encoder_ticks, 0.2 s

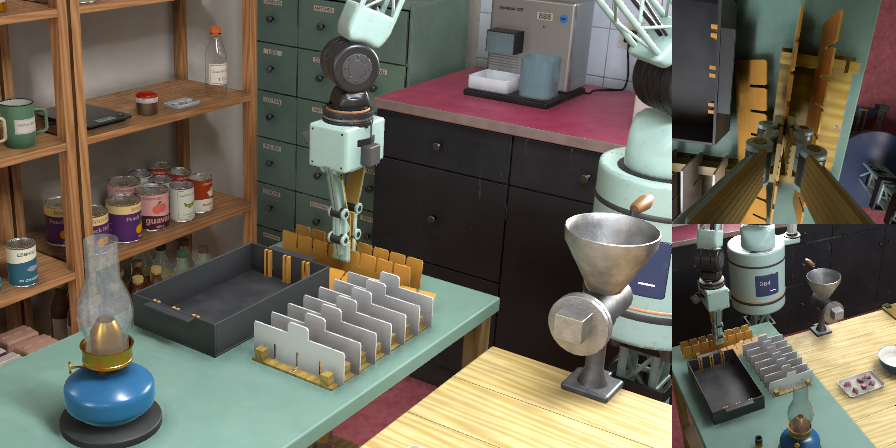R joints 36 40 119 0 22 53, 569 -388 59, 0 0 -100, -100 -2 0, 2. Torso joints 167. Camera 1943 627 747, -75 -56 -35, -61 79 3
2454,2499,3396,2046,2300,2653,2,167

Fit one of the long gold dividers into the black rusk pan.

2454,2497,3397,2046,2302,2653,0,167
